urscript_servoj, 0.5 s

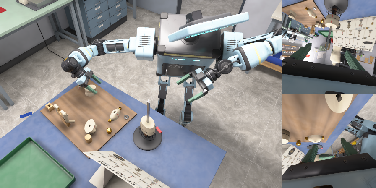R joints -13 67 60 99 117 -108 -84, 301 -523 138, 5 64 -77, -100 8 0, 76. L joints -7 147 55 126 80 -9 52, 449 -19 333, 40 -79 -47, 89 45 -1, 110. Torso joints 389. Base. Camera 1129 -148 1092, -64 -8 -76, -12 99 0
servoj([-0.2259, 1.1669, 1.0446, 1.7284, 2.0415, -1.8893, -1.4575]) # right
rq_move(79) # right
servoj([-0.1240, 2.5611, 0.9641, 2.2039, 1.3926, -0.1635, 0.9078]) # left
rq_move(0) # left
set_torso([0.389])
set_base([0.000, 0.000, 0.0000])

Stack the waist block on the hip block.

servoj([-0.7339, 1.3374, 1.2974, 1.3660, 2.0647, -2.0269, -2.1102]) # right
servoj([-0.1265, 2.5595, 0.9670, 2.2034, 1.4009, -0.1660, 0.8987]) # left
set_base([0.000, 0.000, 0.0001])
